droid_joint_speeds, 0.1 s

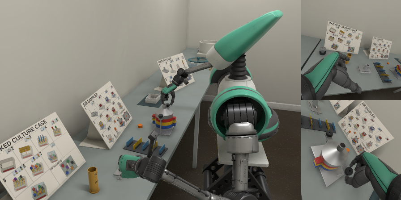R joints 52 104 -75 89 136 -43 -65, 363 -561 134, 1 -1 -100, 89 45 0, 21, tips 15 22 124, 15 72 125, 7 43 74, -10 40 66, -21 39 60. L joints -6 26 36 122 86 -86 21, 377 284 242, 0 -82 -57, -100 1 -1, 68, tips 15 9 124, 15 -103 125, 6 -44 74, -10 -40 66, -21 -39 60. Torso joints 349. Base. Camera 154 1136 828, 17 -92 -36, -98 -18 -1

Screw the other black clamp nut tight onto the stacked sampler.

[0.19, -0.74, 0.25, -1.11, -0.13, -1.78, -1.81, 0.78, 0.000, 0.000, 0.000, 0.000, 0.000, 0.000, 0.000, 0.000, 0.000, 0.000, 0.000, 0.000, 0.000, 0.000, 0.000, -0.01, -0.01, 0.01, 0.01, 0.01, 0.00, 0.00, 0.30, 0.000, 0.000, 0.000, 0.000, 0.000, 0.000, 0.000, 0.000, 0.000, 0.000, 0.000, 0.000, 0.000, 0.000, 0.000, 0.000, 0.000, 0.000, 0.00]
